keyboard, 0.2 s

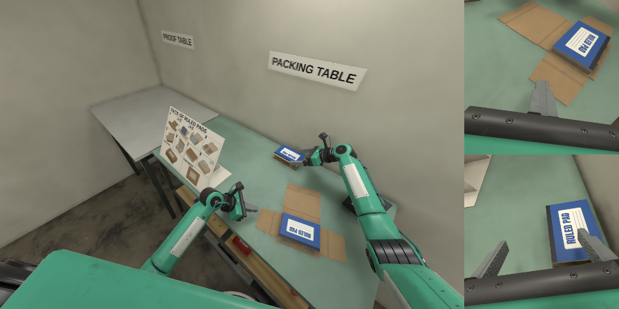R 331 588 597, -62 58 52, 65 2 76, 110. L 93 643 340, 81 57 11, 14 0 -99, 0. Base. Camera 1592, 0 69 72, 100 0 0

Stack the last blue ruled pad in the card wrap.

R> d8 f6 w37 e2
